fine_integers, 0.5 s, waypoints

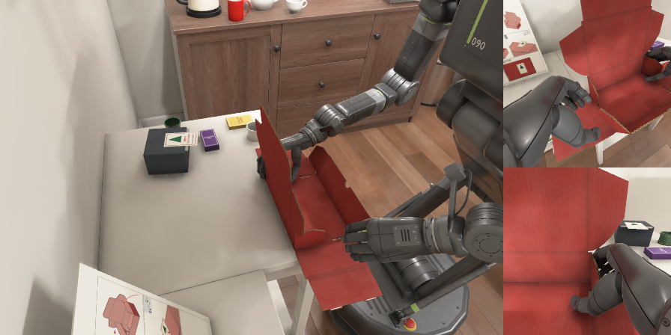R 495 -88 806, 45 56 -69, 89 -30 35, 55, tips 19 13 124, 20 86 126, 4 80 125, -12 78 121, -27 80 109. L 401 179 875, 2 -54 -84, -98 17 -12, 46, tips 15 -17 124, 21 -78 125, 4 -78 125, -12 -78 122, -28 -80 109. Base. Camera 736 518 1444, -20 -71 -68, -96 27 0
49473,-8775,80607,-21216,-17646,-11518,5539,1912,1289,12426,2044,8650,12551,396,8005,12548,-1246,7772,12142,-2694,8022,10886,40057,17931,87470,17226,-21132,6313,4616,1452,-1659,12438,2119,-7756,12517,401,-7795,12518,-1235,-7838,12197,-2786,-8048,10922,0,0,0

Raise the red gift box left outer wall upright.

49384,-8696,79894,-21238,-17716,-11465,5686,1495,1071,12431,2068,8532,12562,395,7984,12544,-1249,7752,12139,-2701,8002,10888,38834,19199,87205,15767,-20880,7290,5271,1550,-1352,12438,2119,-7992,12517,402,-8027,12517,-1235,-8073,12198,-2786,-8281,10921,3,4,1
